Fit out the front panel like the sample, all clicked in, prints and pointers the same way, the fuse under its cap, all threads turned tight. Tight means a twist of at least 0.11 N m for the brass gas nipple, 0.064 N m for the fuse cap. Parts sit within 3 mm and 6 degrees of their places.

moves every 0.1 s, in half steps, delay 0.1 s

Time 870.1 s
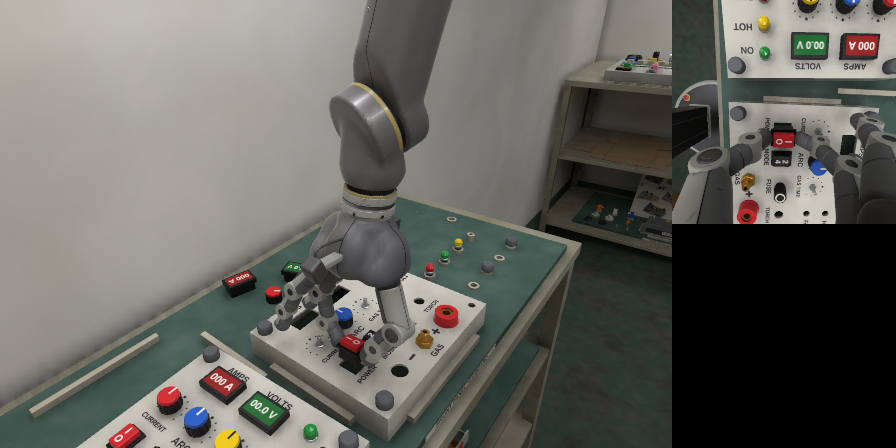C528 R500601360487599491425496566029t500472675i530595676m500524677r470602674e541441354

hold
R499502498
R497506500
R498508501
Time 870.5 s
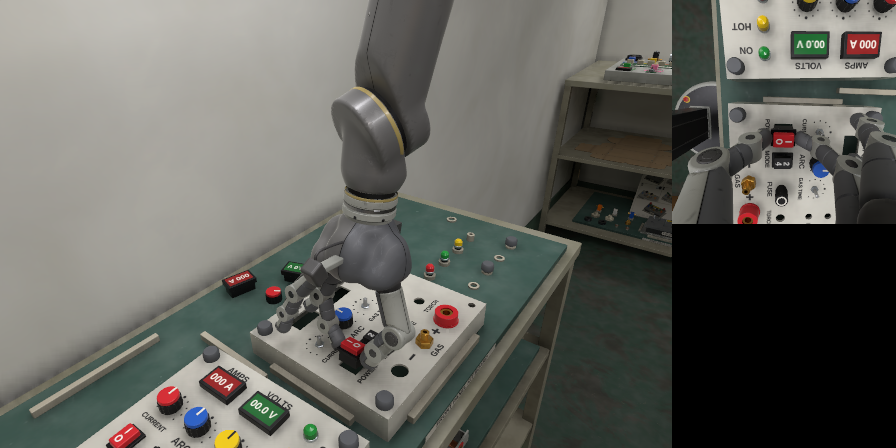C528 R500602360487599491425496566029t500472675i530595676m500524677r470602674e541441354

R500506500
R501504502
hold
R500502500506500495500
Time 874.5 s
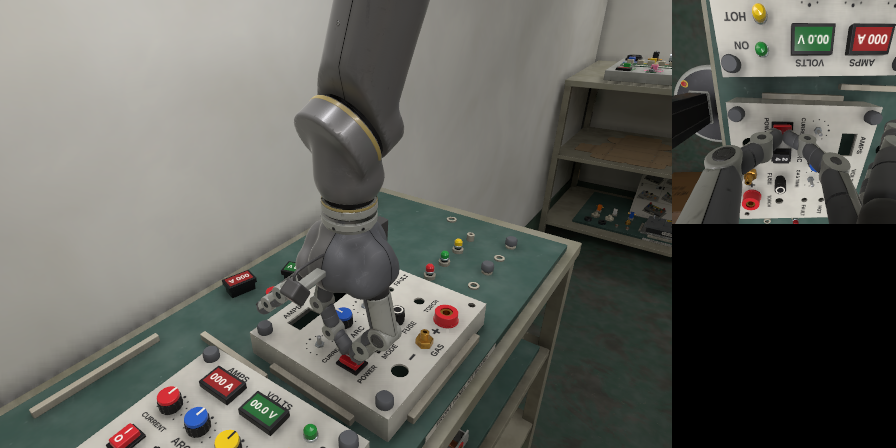C528 R499601359497600503424496565000t500487676i530625657m500508679r470624658e534442332

R500524500t500505498i500498502m500492497r500499501
R502528499499500498500t500508497i500494505m500489496r500495504
R502530499t500509497i500492507m500488496r500493506
R500530500t500509497i500492506m500488496r500492506
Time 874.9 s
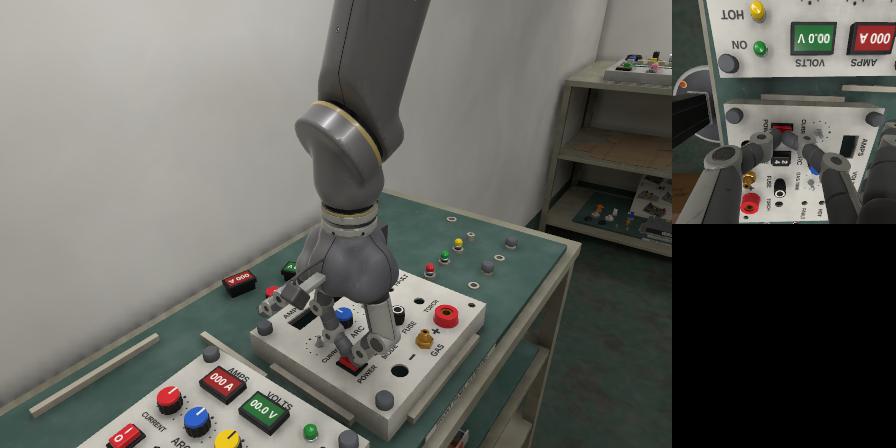C528 R499602359497600503424496565000t500486676i530623659m500506677r470622659e533443333

Rt500510496i500492506m500487495r500492506
R500530500i500492506m500486495r500492506
Rt500510496i500492505r500492505
R500524500i500492505r500492505
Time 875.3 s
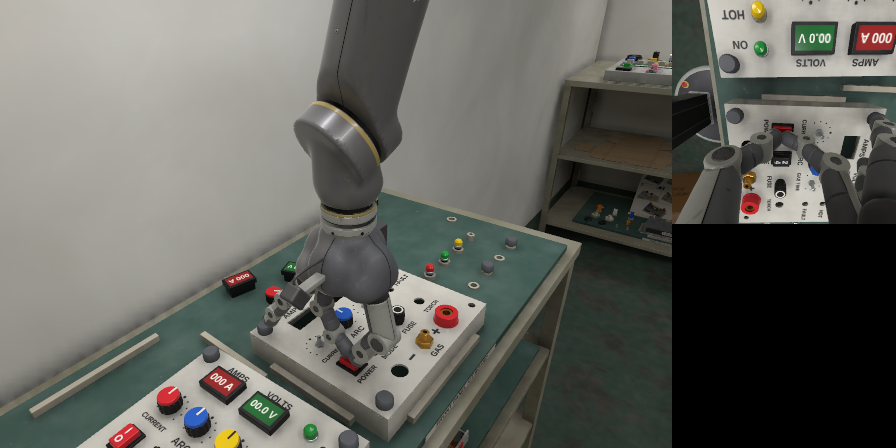C528 R499602359497600502424497565000t500486675i530613667m500505676r470612667e533444333

R500504500
R504480502i500495503r500495503
R512462511t500505498i500502499m500495497r500502499
R525456523501498502500t500494500i500513491m500510500r500513491
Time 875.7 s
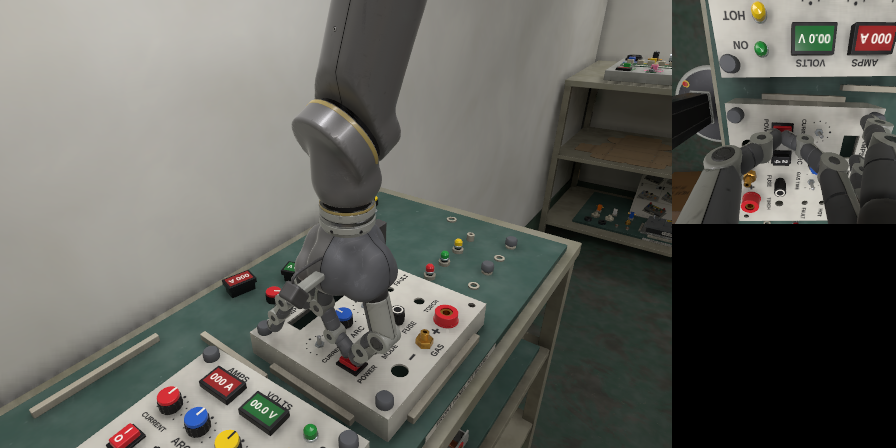C528 R499601359498600502424497565000t500486675i530605672m500504677r470604672e534442332

R547472547501496502500t500487500i500519486m500519501r500515490
R564490567500494500500i500516487m500519502r500513490
R577498576499494498500t500491500r500510492
R582500580500494500500
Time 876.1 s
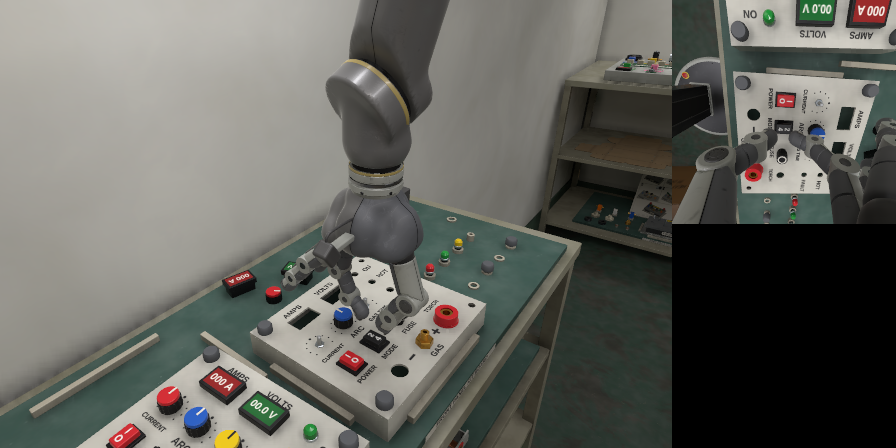C528 R508594369497600503422496563019t500477676i530621660m500520678r470618663e542436339

R584502581500492500500m500502500
R585506583500492500500
R585514583500494500500
R583522584500494500500
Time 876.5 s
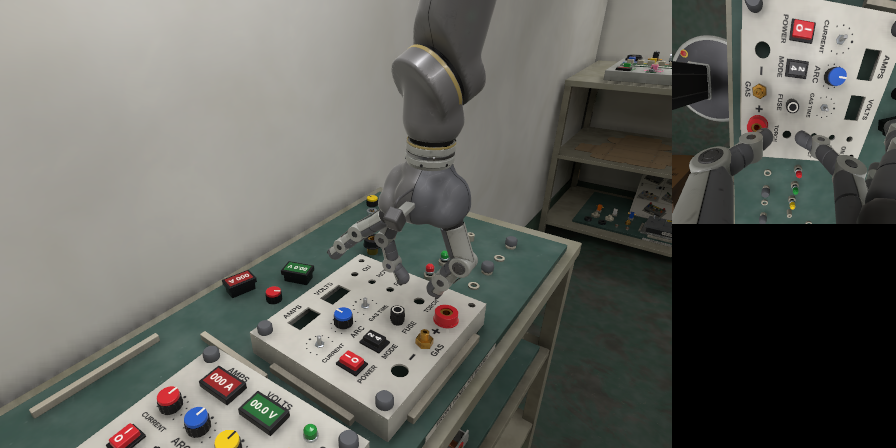C528 R527595387497600503419496558029t500473675i530624657m500525678r470624657e551434358

R585526583500494500500
R585528583501494502500
R585528583501494502500
R581528581501494502500
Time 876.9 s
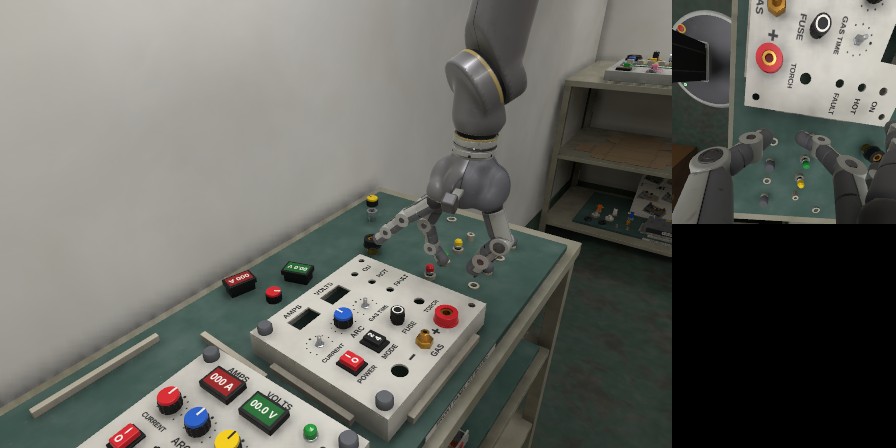C528 R548601407496600502416495554029t500473675i530624657m500525678r470624657e567439382

R569528567500494500500
R554524552502496499500
R530516530
R512510511
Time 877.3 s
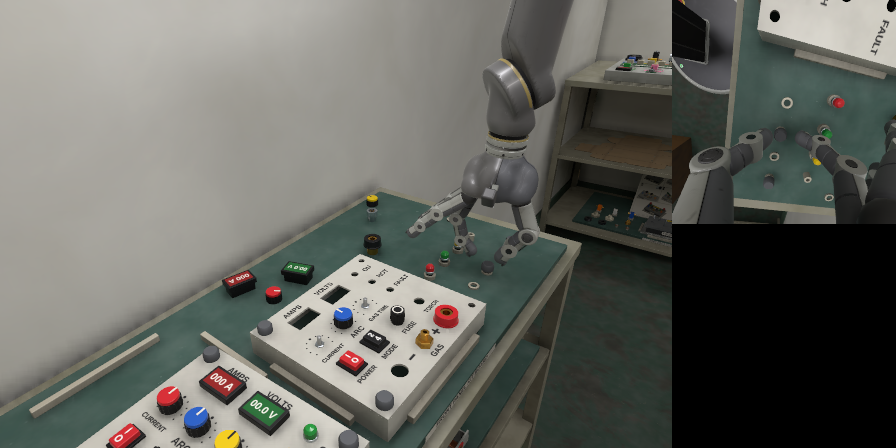C528 R561606420495600502414495550029t500473675i530624657m500525678r470624657e575443392

R503504503
R501502502500500500500
hold
hold
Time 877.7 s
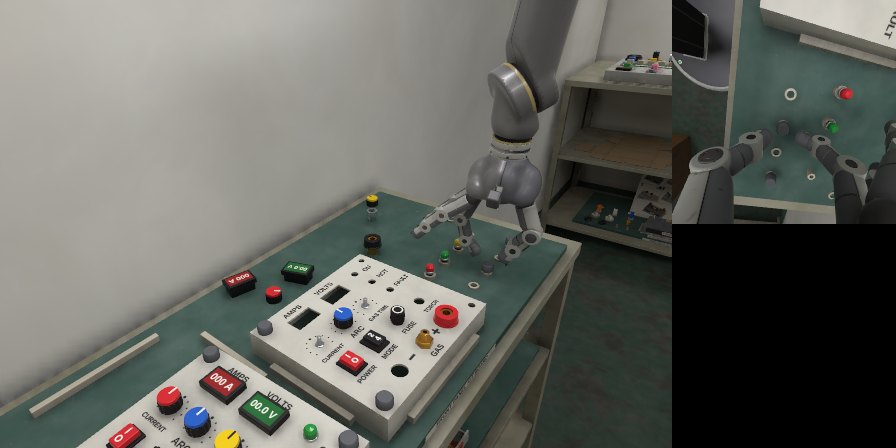C528 R562608422496600503414495550029t500473675i530624657m500525678r470624657e576444393

hold
R497500500
R497506500
R499520498
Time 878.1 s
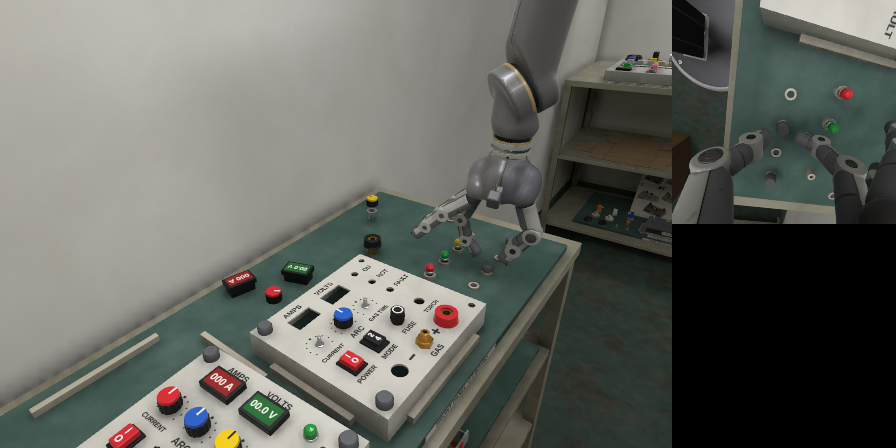C528 R562608422496600503414495550029t500473675i530624657m500525678r470624657e576445394

R500528500t500501500i500500501m500497499
R500526500t500504499i500498502m500492498r500498502
R500518500t500504500i500500501m500495500r500500499
Rm500496501
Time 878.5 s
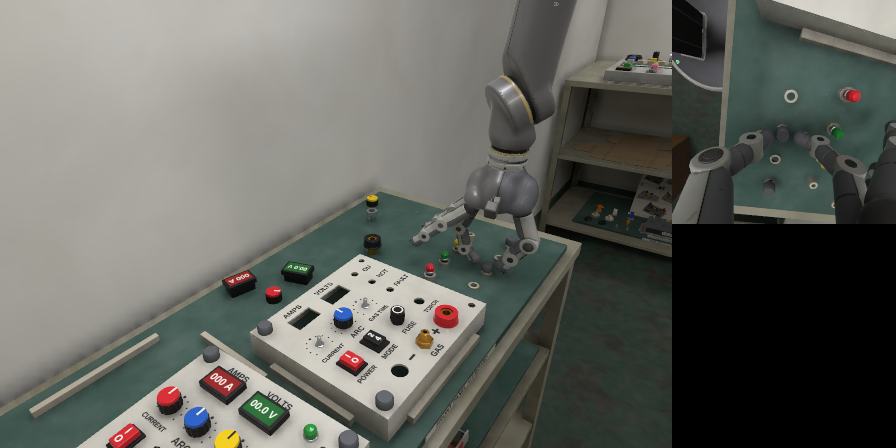C528 R562613422496600502414495550025t500474675i530625657m500522677r470624658e575448397

Rt500503501m500497501
Rt500499501m500495500
Rt500501500m500497499r500504496
Rt500504498i500496504m500493497r500503498
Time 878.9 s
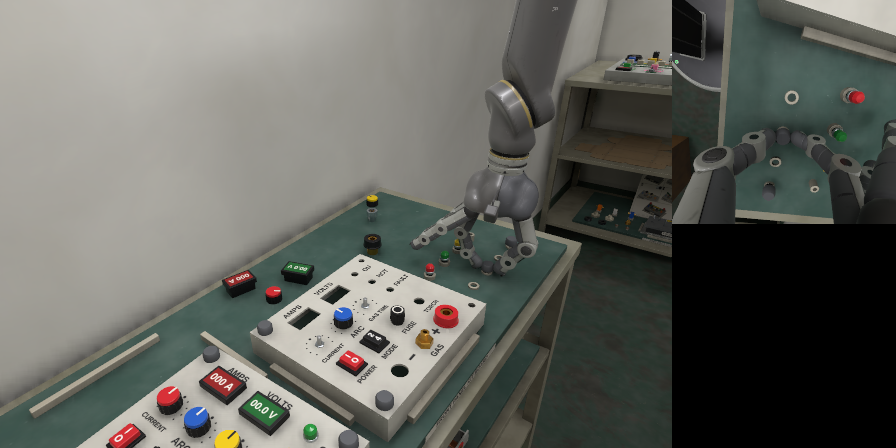C528 R562614422496600503414495550019t500476676i530625657m500518679r470620662e575449397

Rt500508497i500493506m500490495r500498501
R500496500i500493506m500490496r500494504
R500484500t500508497i500492506m500489496r500492506
R492466499500496500500t500508498i500492506r500492505
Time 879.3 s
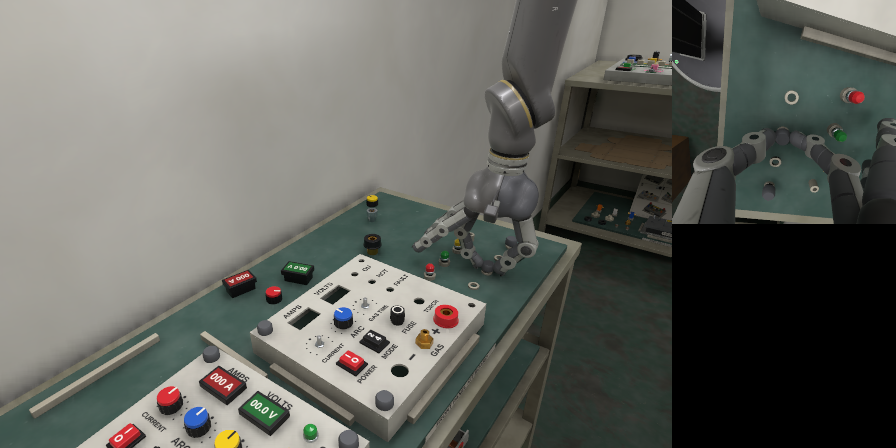C528 R562613422496600502414495550017t500477675i530619662m500517677r470617663e575449397

R477448498500488500500i500492506r500492505e488460458
R453444497500476500500i500492505r500492505
R422454497500462500500i500492505r500492505
R397472498499452498500i500493504r500492505
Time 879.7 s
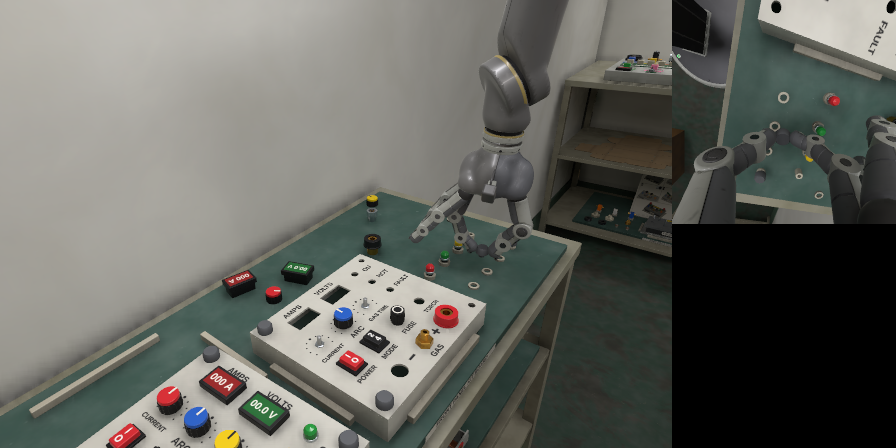C528 R557603422495600502409494541017t500477676i530609669m500517678r470607670e573442389

R384488498500446497500i500493504r500492504
R381498498500442497500
R381502498499442498500
R385504497500446500500i500497501r500497501
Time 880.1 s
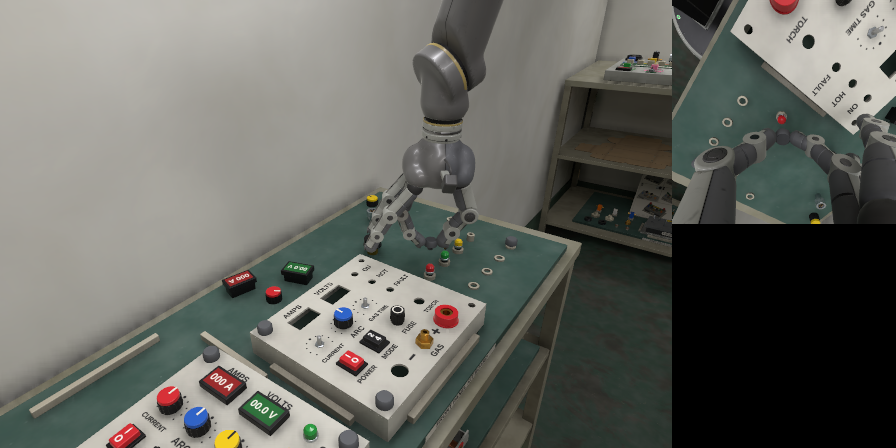C528 R532600421496600500400496502017t500477676i530601674m500518678r470598675e562443384

R391504498501448502500
R411506496500458500500i500497501
R441510498500472500500i500496501
R470510499501486502500
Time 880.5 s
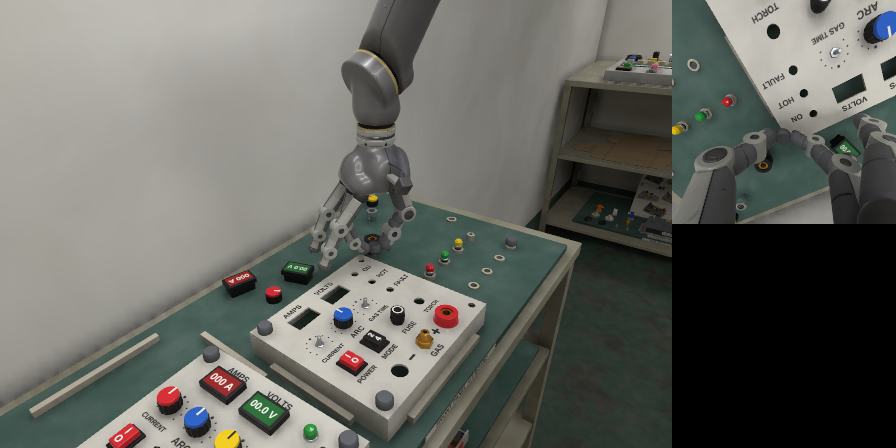C528 R509601420498600499407497464017t500477676i530597675m500518678r470595676e552450383

R490504501501494502500
R499502498
hold
hold
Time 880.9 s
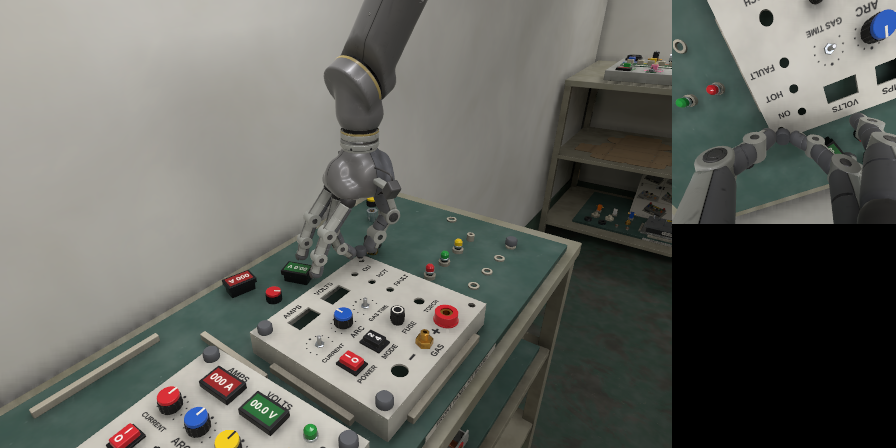C528 R505602420497600499410497457017t500477676i530594676m500518678r470595676e550453384

R501500502
hold
hold
R503502500
R504504502
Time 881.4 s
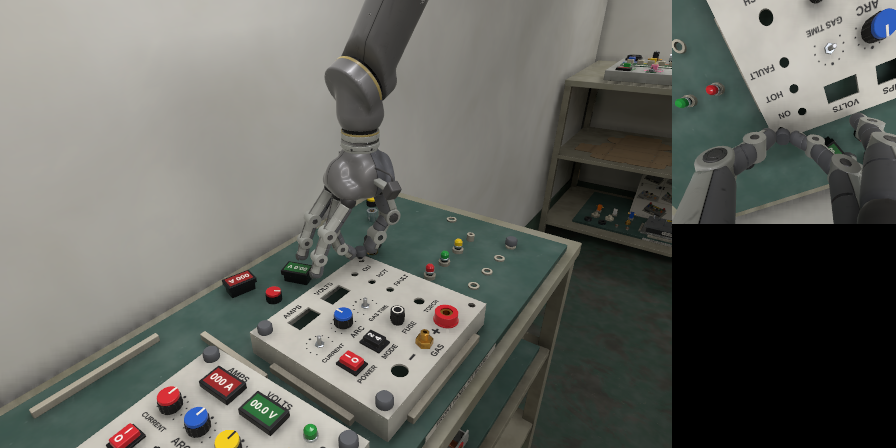C528 R505602420497600499410497457017t500477676i530594676m500518678r470595676e550453384

R504504502
R501506502t500508497m500490497
R500512500
R500510500
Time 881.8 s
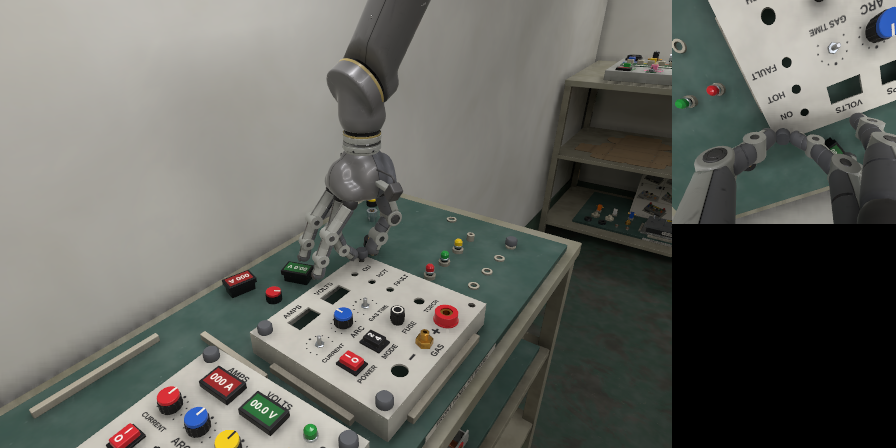C528 R506603421497600499410497457017t500477676i530594676m500518678r470595676e550453384

R499504498
hold
R500500500
hold
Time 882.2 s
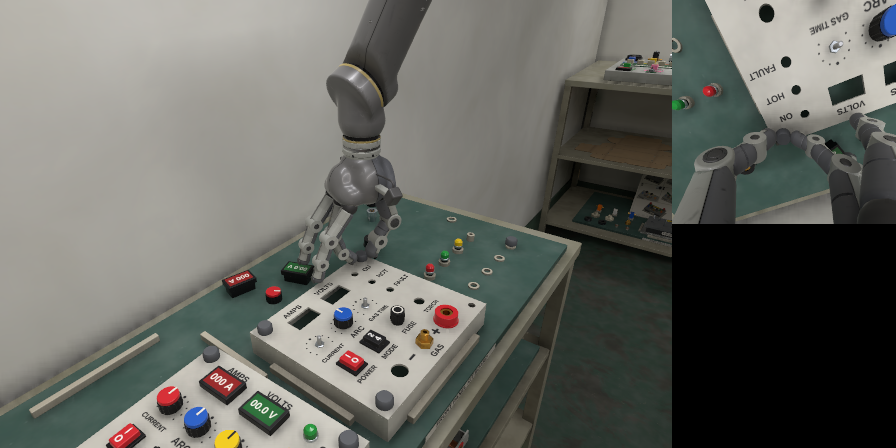C528 R505605420497600499410497457017t500478675i530594676m500518678r470595676e550454385

Rt500503499m500494498
Rt500499500m500499500
Rt500498500m500502500
Rt500498500m500503500
Rt500497500m500504500
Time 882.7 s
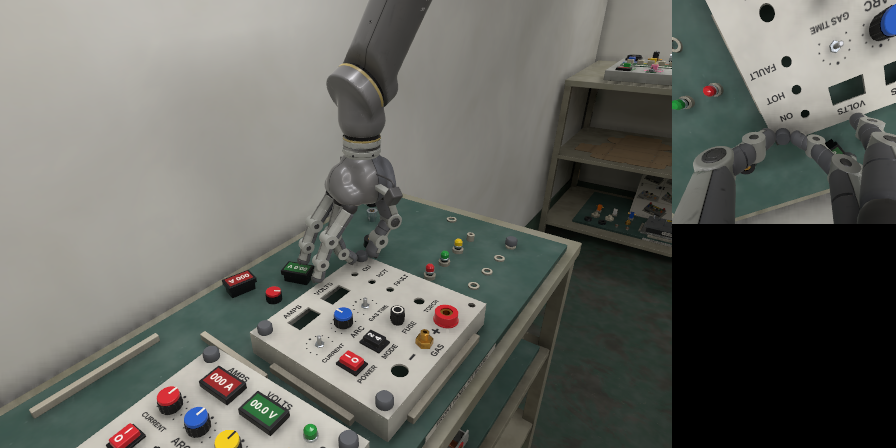C528 R505605421497600499410497457020t500476676i530594676m500520678r470595676e550454385

Ri500502499m500504500r500502499
Rt500499500
Rt500501500
hold
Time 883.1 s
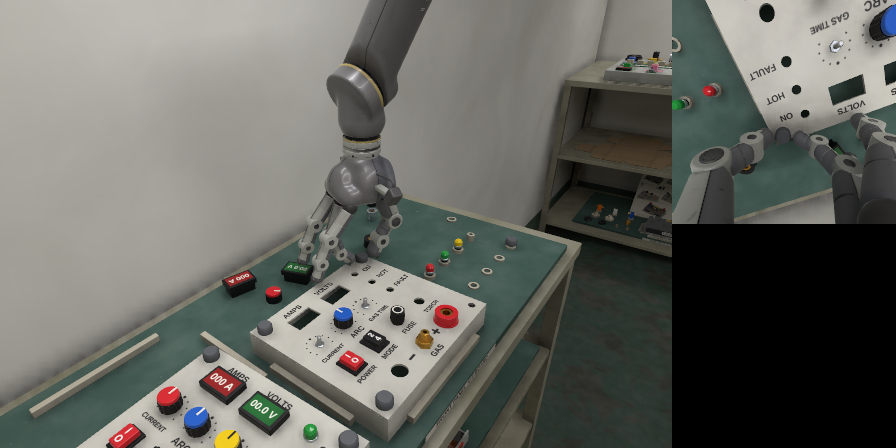C528 R505605421497600499410497457026t500474676i530595675m500523678r470596675e550454385

R500492500
R500476500
R500474500t500504500i500529482m500495500r500528482
R500484500498500501500
R500494500t500504500m500495500
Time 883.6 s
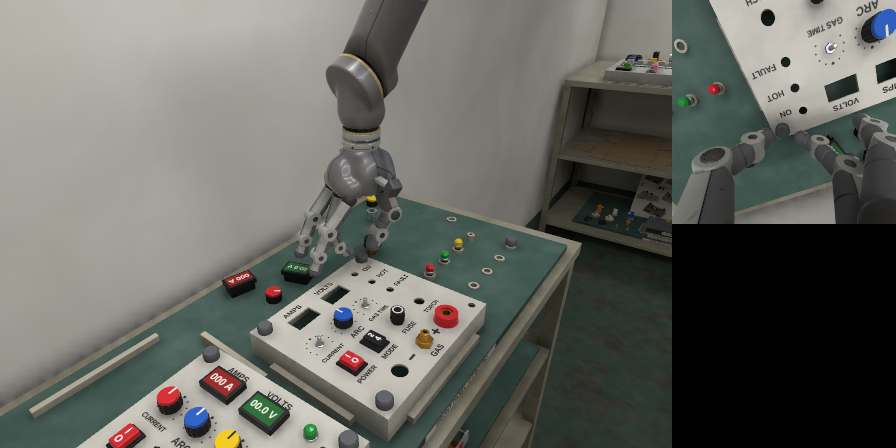C528 R505601421497600499410497457024t500476675i530603672m500523678r470603672e551452384

R500498500500500500500t500504501m500495500
R500496500t500504501i500502498m500495500
Rt500505500m500495500r500501499
Rt500506500m500495500
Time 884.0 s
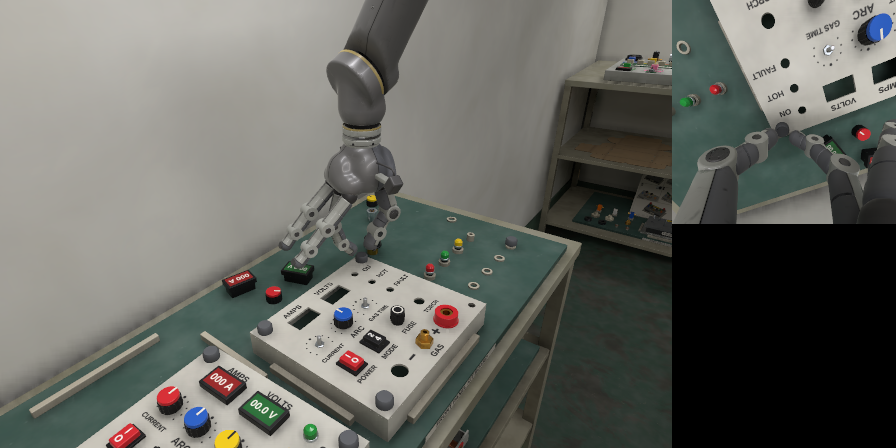C528 R505600420497600499410496457013t500480676i530624658m500516678r470624658e552451384

Rt500506500m500495500
R500502500t500505500m500494500
R500504500t500506500m500495500
R500508500t500503499i500499500m500496499
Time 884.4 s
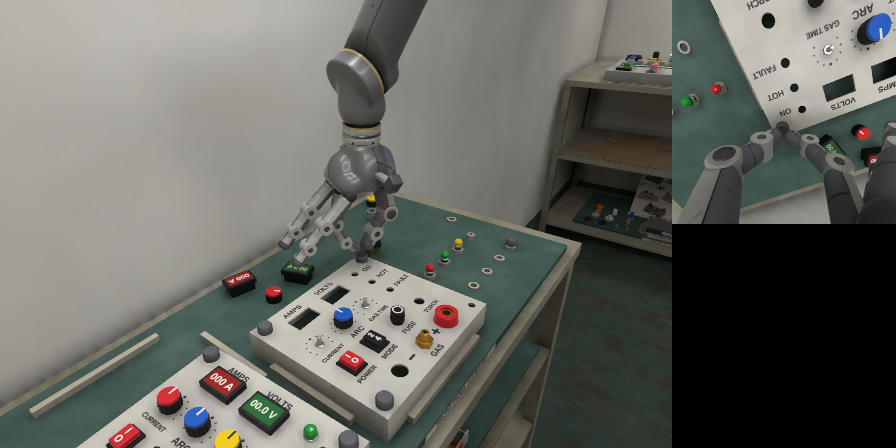C528 R505600421497600499410496457000t500487676i530625657m500510678r470624657e552451384

R500514500t500506497i500495504m500492496r500496504
R500518500t500505498i500493506m500492497r500493506
R502520499t500504499i500493505m500494498r500493506
R502526499t500506498i500493506m500491496r500494505
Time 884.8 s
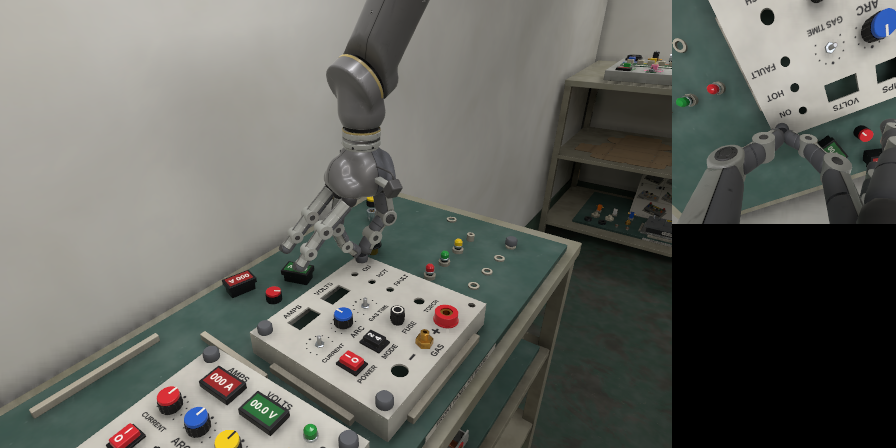C528 R505602421497600499410496457000t500489676i530620660m500509678r470621660e551452384

R500532497i500493505m500490496r500494504
R500532497i500494505r500496503
Ri500495503r500497502
Ri500496502r500496503
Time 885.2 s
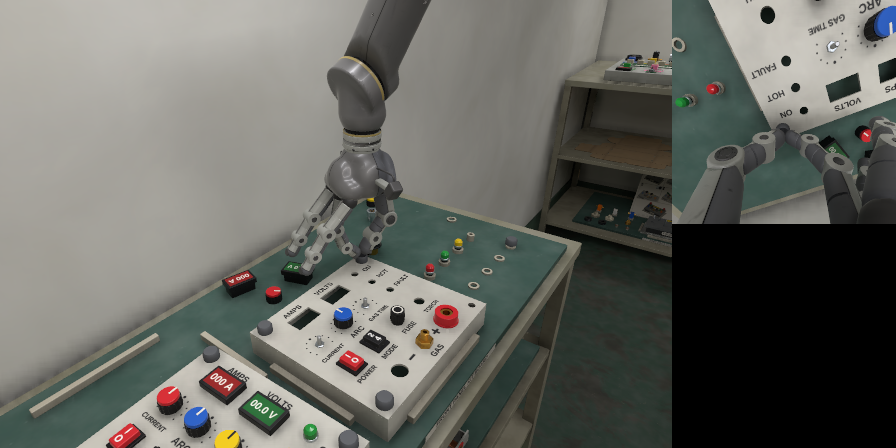C528 R505602421497600499410497458000t500489675i530612667m500511679r470613666e551453385

Rt500506498i500497502m500487495
Ri500495503m500486495r500495503
R500520497t500507498i500493504m500485494r500496503
R500496497t500508498i500493504m500484494r500495503e500494494
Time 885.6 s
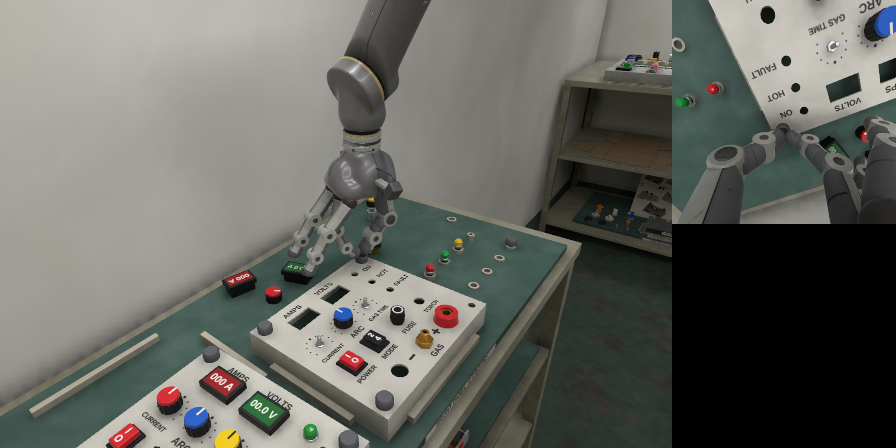C528 R505602421497600499410497457000t500489675i530606671m500511679r470608669e551453384

R508484501t500506498i500498501m500487495r500498501
R522480505500502500500t500496500i500509494m500499498r500507495
R550484513500508500500t500486501i500516490m500513500r500514490
R577494524498512501500t500483500i500516489m500517500r500514489
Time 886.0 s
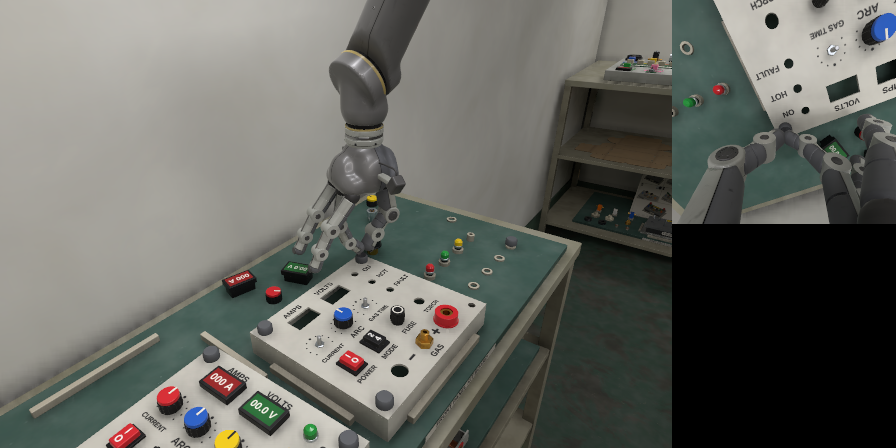C528 R508599421497600499409497458000t500488675i530607670m500509678r470610668e554449384

R599500531498514501500i500513490r500512490
R612500534498514501500i500509493
R616502533500514500500t500497500
R615504534500516500500
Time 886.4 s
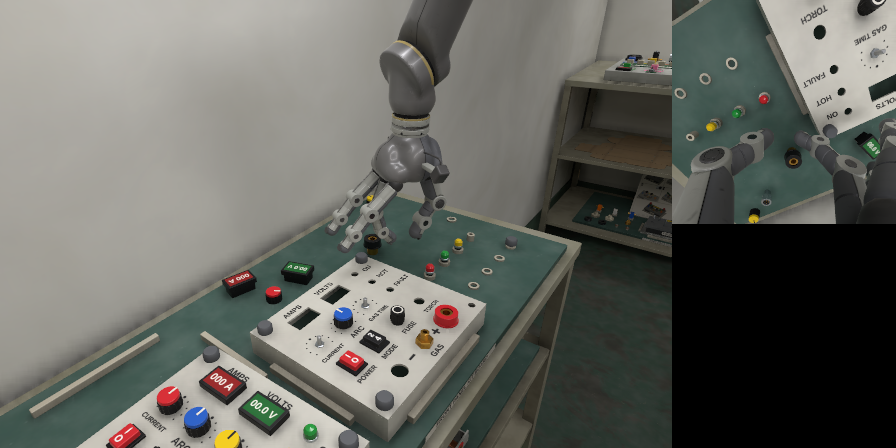C528 R531599428496600499405496469028t500473675i530624658m500525678r470624657e568445390

R614508533500516500500
R616516533500516500500
R615520534500516500500
R614524533500516500500
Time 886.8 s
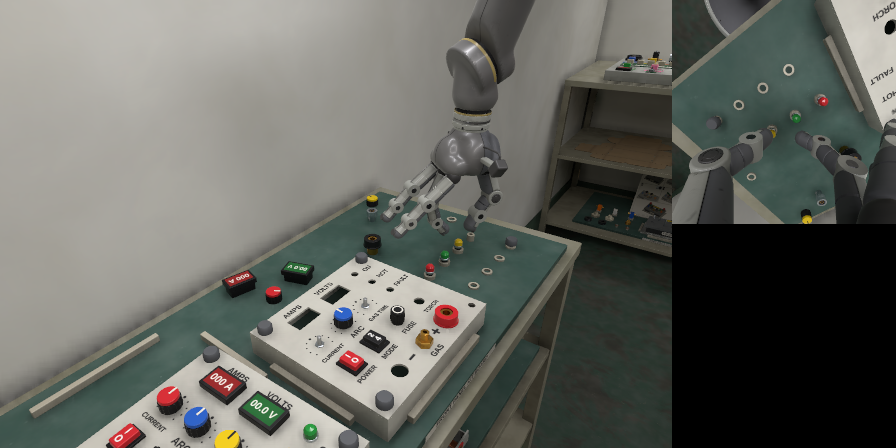C528 R557602436495600499402495480029t500473676i530625657m500525678r470624657e583445397

R604524530500514500500
R586522525500512500500
R557518518500508500500
R529512510
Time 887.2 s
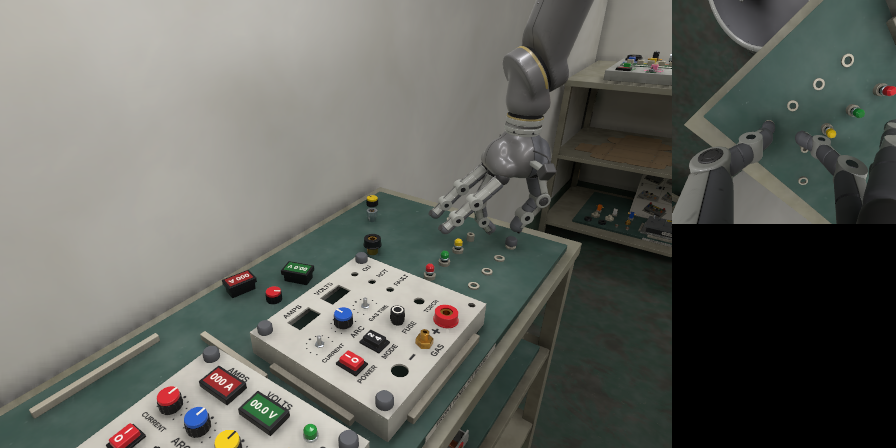C528 R576606442495600499401495490029t500473676i530625657m500525678r470624657e593448402

R511506504
hold
hold
hold
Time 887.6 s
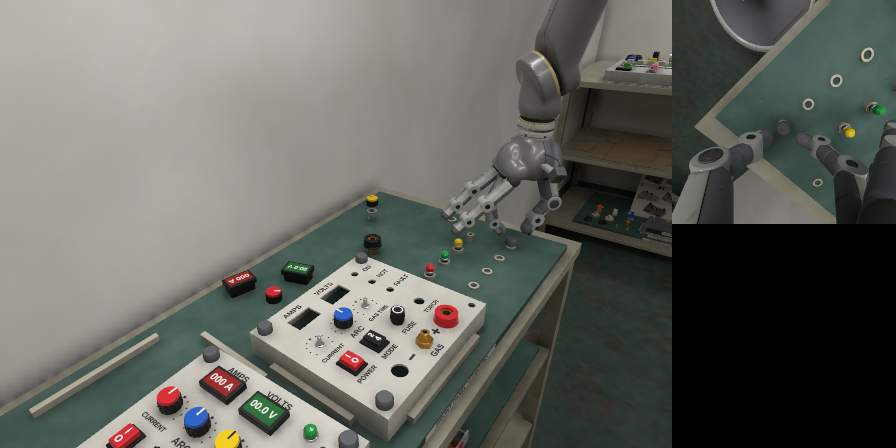C528 R580608443495600499401495491029t500473676i530625657m500525678r470624657e596449403

hold
hold
R499500498
R496500498
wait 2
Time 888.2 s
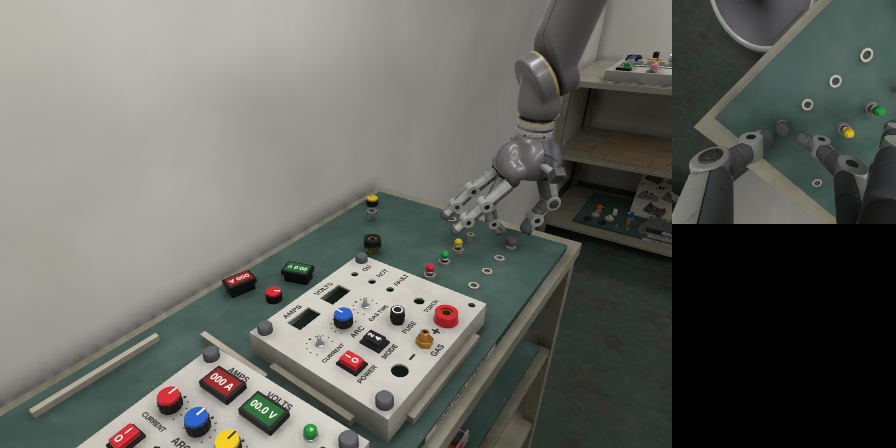C528 R579608443495600499401495491029t500473676i530625657m500525678r470624657e596449403

hold
R502514499500502500500
R502526499
R502528499t500503500i500499501m500495499r500499502
R501522502i500499500m500497500r500501500
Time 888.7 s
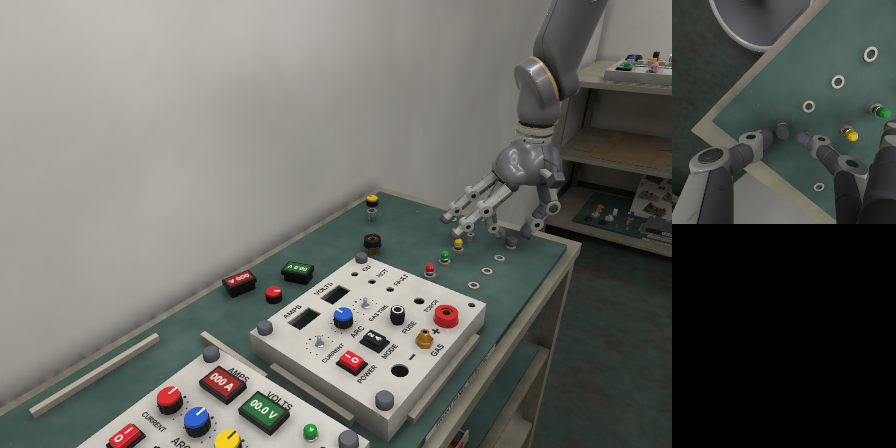C528 R580611442495600499400495492029t500473676i530625657m500525678r470625657e595452405

R500514500t500504500m500496500
Rt500504500i500501499m500496500
Rt500504500m500496500
Rt500504500m500496500
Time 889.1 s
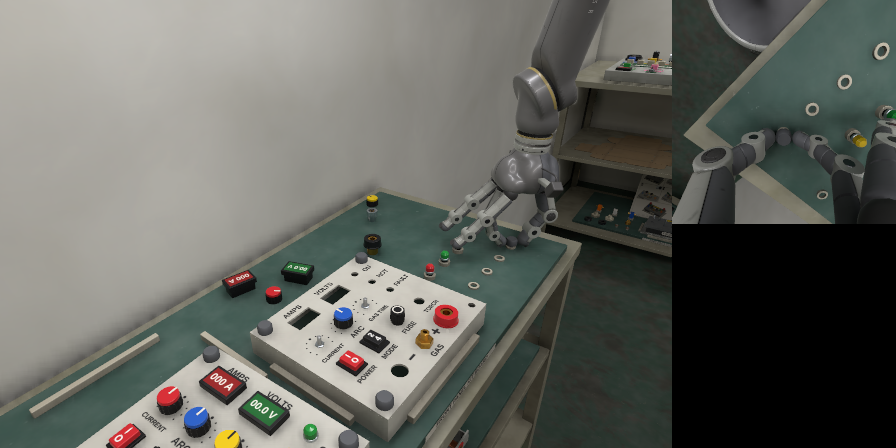C528 R580614443495600499400495492021t500477676i530620661m500521678r470625657e595454406

Rt500501500i500503497m500498500r500499500
Rt500503499i500500499m500494498r500496503
R500498500t500506498i500496504m500489496r500493506
R500488500t500506497i500493506r500492506
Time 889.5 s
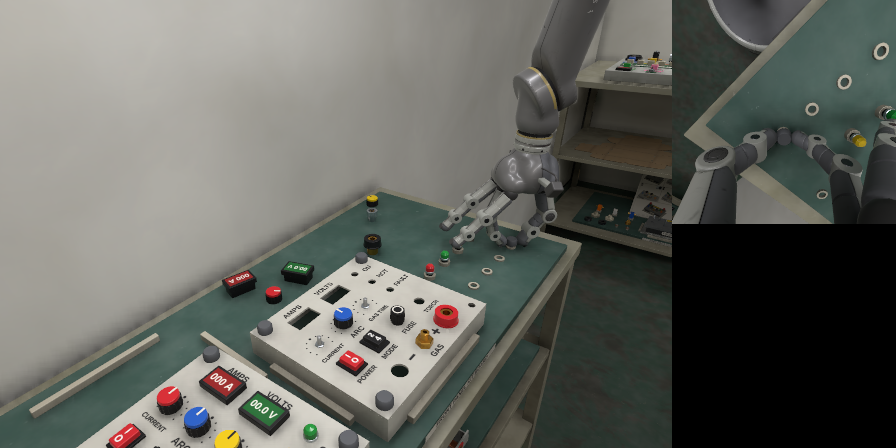C528 R580614443495600500400495492018t500478676i530620661m500519678r470622659e595454406

R499476498t500508497i500493506m500488496r500492506
R491456486500502500500i500493505r500492506e491462471
R483440470500504500500i500494504r500492505e484446456
R465440443500510500500i500497502r500492505e475442448
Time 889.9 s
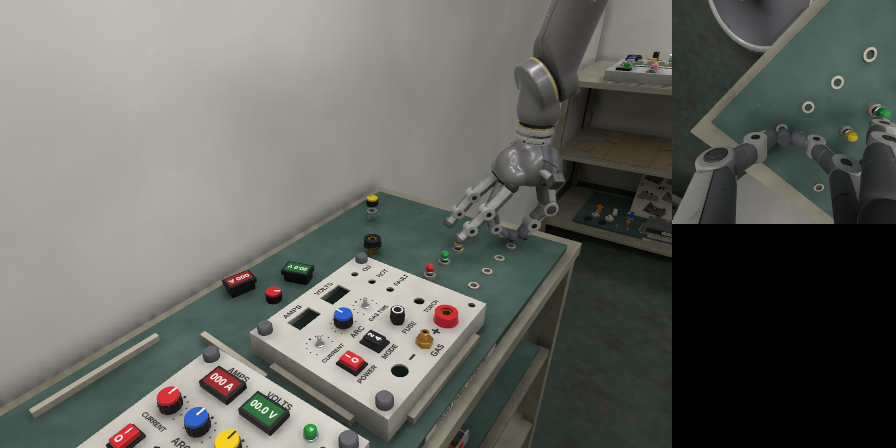C528 R579608441495600500400495492017t500479675i530612668m500519678r470614665e594449403

R450454419498514501500r500492505e464446444
R442474405498516501500i500502499r500492505e453460448
R439492400500518500500r500492504e449472454
R435502395500520500500r500491504e444482458
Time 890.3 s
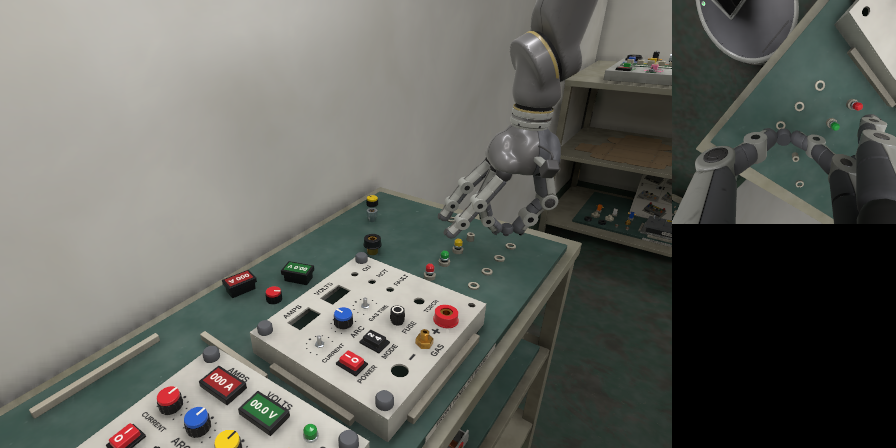C528 R569598425494600500400494502017t500479675i530606672m500519678r470604672e587438391

R435504395498520501500e441488461
R437508396498518501500
R438514401498516501500
R446516414498514501500
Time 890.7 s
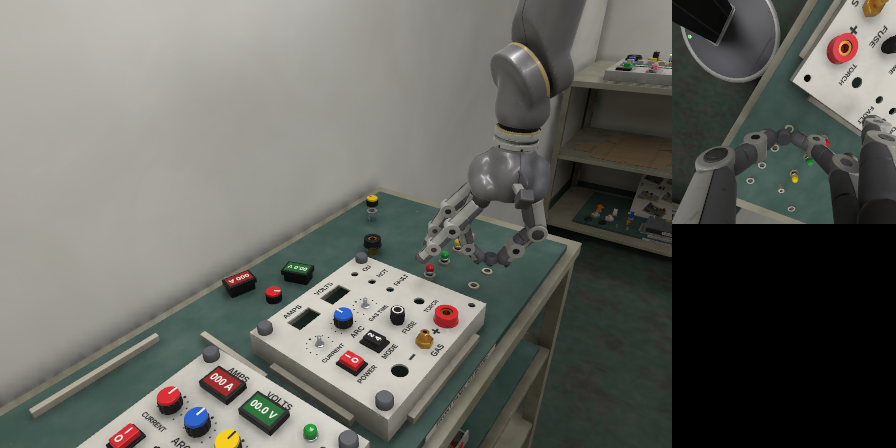C528 R555599402494600502402493517017t500479675i530608670m500519678r470595675e574434381

R459514433498512501500
R477510460
R491506484500502500500
R497504497
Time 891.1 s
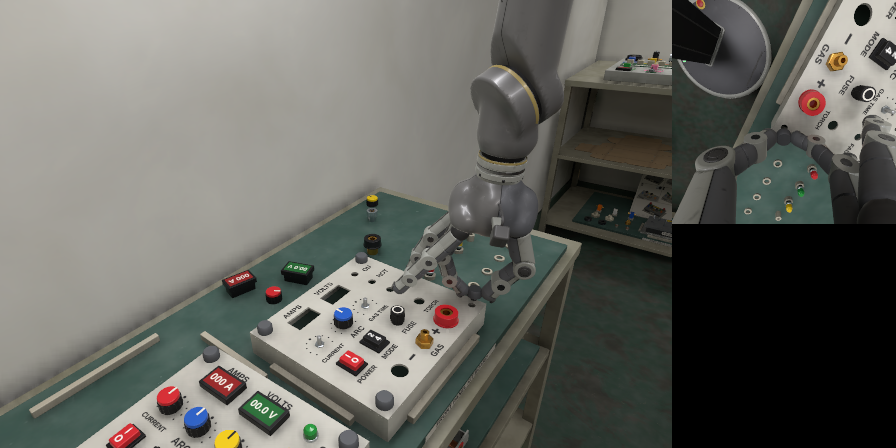C528 R546602387493600502404493526016t500479675i530608670m500519678r470595675e564436376

hold
hold
hold
hold
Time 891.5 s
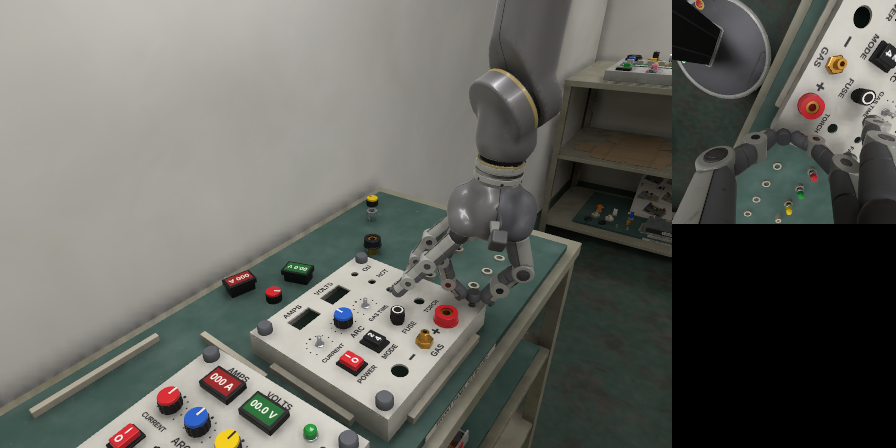C528 R545603387493600502404493526016t500479675i530608670m500519678r470595676e563436376

hold
hold
R501498502
hold
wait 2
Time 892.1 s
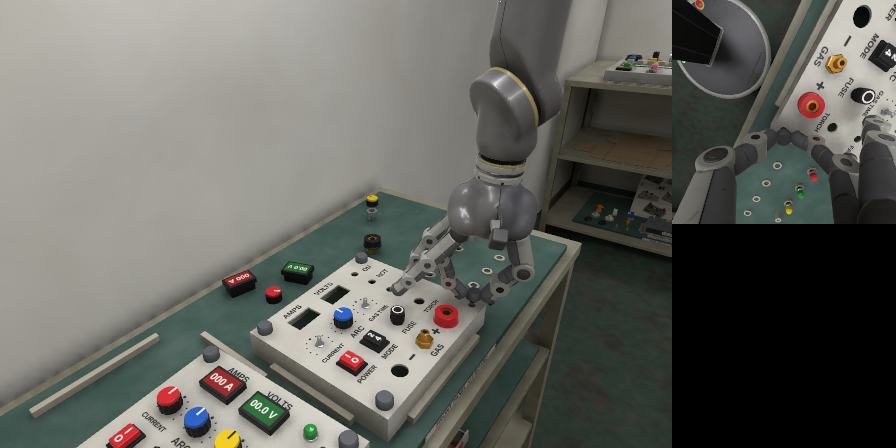C528 R546602387493600502404493526016t500479675i530608670m500519678r470595676e563436376

R498504501
R498510501
R499512498
R499512498
hold
